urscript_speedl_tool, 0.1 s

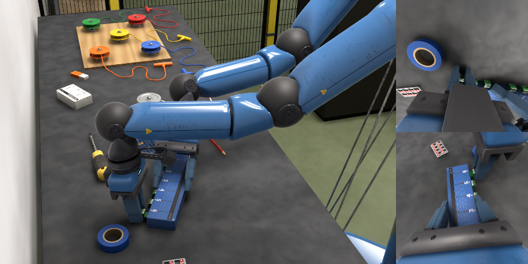R -56 687 844, -12 71 -70, -99 0 17, 60. L -127 699 767, 12 99 -2, 18 0 98, 15. Base. Camera 1565, 0 54 84, 100 0 0

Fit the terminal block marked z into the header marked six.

speedl(in_tool([-0.002, 0.007, 0.002, -0.03, 0.00, 0.04]), a=5) # right
rq_move(119) # right
speedl(in_tool([-0.014, 0.004, 0.003, 0.00, 0.00, 0.00]), a=5) # left
rq_move(255) # left
set_base([0.000, 0.000, 0.00])
